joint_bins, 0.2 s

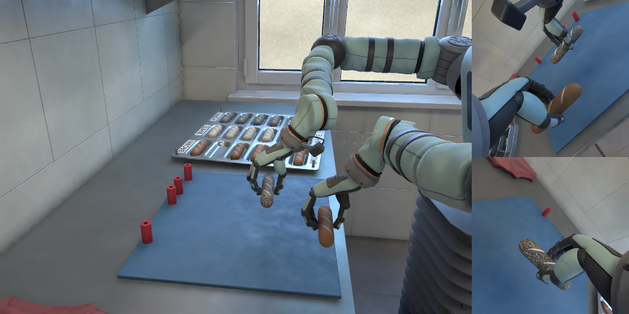R joints 101 38 -90 100 79 -88 123, 560 -21 854, 0 0 -100, 100 -7 0, 25, tips 13 20 105, 18 58 105, 3 58 105. L joints 85 62 -80 133 70 -93 118, 455 114 854, 0 -1 -100, -99 14 0, 27, tips 13 -19 104, 18 -58 105, 4 -59 105. Torso joints 176. Base. Camera 601 783 1270, 3 -92 -39, -100 -3 -1

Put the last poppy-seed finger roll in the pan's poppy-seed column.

129 129 128 129 129 127 128 35 128 128 128 128 128 128 128 128 128 129 128 129 129 130 127 128 72 128 128 128 128 128 128 128 128 128 128 128 128 128
